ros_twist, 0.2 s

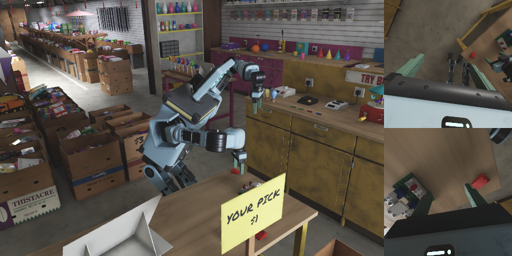R 412 -65 91, 1 -1 -100, -66 75 -1, 78. L 434 248 362, 1 0 -100, 0 -100 0, 110. Base. Camera 842 -1535 984, -41 83 -38, 90 43 -4

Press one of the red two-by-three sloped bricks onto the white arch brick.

right_twist: {linear: {x: -0.098, y: 0.151, z: -0.045}, angular: {x: -0.01, y: 0.00, z: 1.32}}
right_gripper: {position: 0.078}
left_twist: {linear: {x: 0.000, y: 0.000, z: 0.000}, angular: {x: 0.00, y: 0.00, z: 0.00}}
left_gripper: {position: 0.110}
cmd_vel: {linear: {x: 0.000, y: 0.000}, angular: {z: 0.00}}
